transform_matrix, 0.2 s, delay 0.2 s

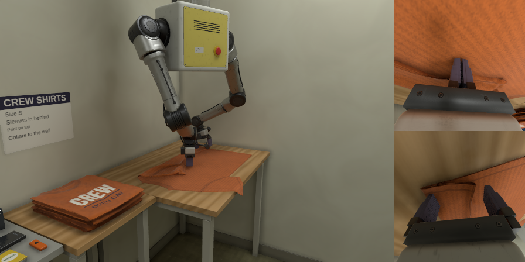R 312 -370 811, -25 -10 -96, -90 -34 27, 93. L 106 -68 804, 0 0 -100, -80 61 0, 3. Base. Camera -979 863 1302, 72 -66 -21, -67 -74 1
right matrix: 0.353 -0.900 -0.254 0.312 -0.936 -0.340 -0.097 -0.370 0.001 0.272 -0.962 0.811; gripper: 0.093
left matrix: -0.606 -0.795 -0.005 0.106 -0.795 0.606 0.000 -0.068 0.003 0.004 -1.000 0.804; gripper: 0.003
base: 0.000 0.000 0.000

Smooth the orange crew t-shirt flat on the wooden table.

right matrix: 0.352 -0.899 -0.259 0.312 -0.936 -0.338 -0.099 -0.370 0.001 0.277 -0.961 0.809; gripper: 0.094
left matrix: -0.624 -0.782 -0.004 0.100 -0.782 0.624 0.001 -0.071 0.002 0.004 -1.000 0.802; gripper: 0.005
